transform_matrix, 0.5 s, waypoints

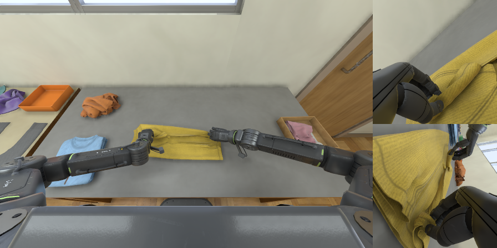R 458 -148 808, 61 7 -79, 1 99 10, 1, tips 14 36 103, 18 49 105, 3 50 105, -11 45 102, -24 47 91. L 441 181 808, 25 4 -97, -96 -14 -26, 0, tips 13 -36 102, 18 -50 105, 3 -48 104, -10 -46 103, -24 -47 92. Base. Head 0 54. Camera 126 0 1385, 58 0 -81, 0 -100 0
right matrix: -0.795 0.008 0.607 0.458 0.067 0.995 0.075 -0.148 -0.603 0.100 -0.791 0.808; gripper: 0.001; thumb: 0.014 0.036 0.103; index: 0.018 0.049 0.105; middle: 0.003 0.050 0.105; ring: -0.011 0.045 0.102; little: -0.024 0.047 0.091
left matrix: 0.142 -0.957 0.254 0.441 -0.990 -0.137 0.036 0.181 0.000 -0.257 -0.967 0.808; gripper: 0.000; thumb: 0.013 -0.036 0.102; index: 0.018 -0.050 0.105; middle: 0.003 -0.048 0.104; ring: -0.010 -0.046 0.103; little: -0.024 -0.047 0.092
base: 0.000 0.000 0.000
head: 0.000 0.951

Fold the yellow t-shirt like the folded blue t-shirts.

right matrix: -0.824 0.022 0.567 0.454 0.071 0.995 0.065 -0.150 -0.563 0.094 -0.821 0.808; gripper: 0.019; thumb: 0.013 0.025 0.104; index: 0.018 0.054 0.105; middle: 0.003 0.054 0.105; ring: -0.011 0.054 0.102; little: -0.023 0.056 0.092
left matrix: 0.142 -0.980 0.143 0.439 -0.990 -0.140 0.019 0.181 0.001 -0.144 -0.990 0.808; gripper: 0.018; thumb: 0.013 -0.024 0.104; index: 0.018 -0.053 0.106; middle: 0.003 -0.053 0.105; ring: -0.010 -0.054 0.103; little: -0.023 -0.055 0.092
